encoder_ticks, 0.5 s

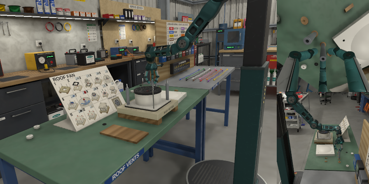R joints -4 32 54 -38 -72 -106, 582 -34 894, 0 0 -100, -46 89 0, 34, tips 0 -25 152, 22 13 153, -22 12 153. Torso joints 813. Base. Camera -268 1293 1233, 58 -77 -26, -81 -58 -6
2008,2414,2660,1611,1230,842,34,0,-25,152,22,13,153,-22,12,153,813,0,0,2048

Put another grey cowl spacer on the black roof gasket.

2008,2413,2661,1611,1230,842,0,0,-12,151,9,5,150,-8,5,150,813,0,0,2048
